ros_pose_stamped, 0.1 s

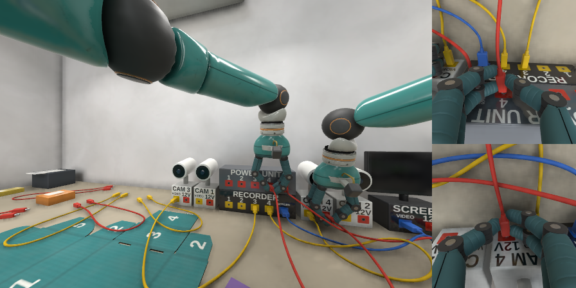R 589 -233 878, 22 -3 -98, 14 99 0, 5, tips 0 -11 144, 12 10 146, -12 13 146. L 609 -91 945, 19 -2 -98, 14 99 1, 5, tips 0 8 144, 12 -14 147, -12 -13 145. Base. Head 7 0. Camera 191 12 1063, 99 12 0, 12 -99 0
right_pose: {position: {x: 0.5887, y: -0.2330, z: 0.8779}, orientation: {x: 0.072, y: 0.991, z: -0.008, w: 0.111}}
right_gripper: {position: 0.0055}
right_thumb: {thumb_x: 0.0000, thumb_y: -0.0111, thumb_z: 0.1439}
right_index: {index_x: 0.0115, index_y: 0.0104, index_z: 0.1459}
right_middle: {middle_x: -0.0115, middle_y: 0.0127, middle_z: 0.1458}
left_pose: {position: {x: 0.6089, y: -0.0909, z: 0.9453}, orientation: {x: 0.071, y: 0.993, z: -0.004, w: 0.096}}
left_gripper: {position: 0.0047}
left_thumb: {thumb_x: 0.0000, thumb_y: 0.0080, thumb_z: 0.1441}
left_index: {index_x: 0.0115, index_y: -0.0142, index_z: 0.1468}
left_middle: {middle_x: -0.0115, middle_y: -0.0133, middle_z: 0.1453}
base: {forward: 0.0000, left: 0.0000, turn_left: 0.000}
head: {pan: 0.119, tilt: 0.001}

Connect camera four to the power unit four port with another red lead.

right_pose: {position: {x: 0.6029, y: -0.2360, z: 0.8780}, orientation: {x: 0.074, y: 0.990, z: -0.007, w: 0.118}}
right_gripper: {position: 0.0000}
right_thumb: {thumb_x: 0.0000, thumb_y: 0.0155, thumb_z: 0.1271}
right_index: {index_x: 0.0115, index_y: -0.0111, index_z: 0.1348}
right_middle: {middle_x: -0.0115, middle_y: -0.0103, middle_z: 0.1348}
left_pose: {position: {x: 0.6242, y: -0.0912, z: 0.9453}, orientation: {x: 0.069, y: 0.992, z: -0.006, w: 0.106}}
left_gripper: {position: 0.0000}
left_thumb: {thumb_x: 0.0000, thumb_y: -0.0190, thumb_z: 0.1272}
left_index: {index_x: 0.0115, index_y: 0.0122, index_z: 0.1346}
left_middle: {middle_x: -0.0115, middle_y: 0.0070, middle_z: 0.1354}
base: {forward: 0.0002, left: 0.0000, turn_left: 0.000}
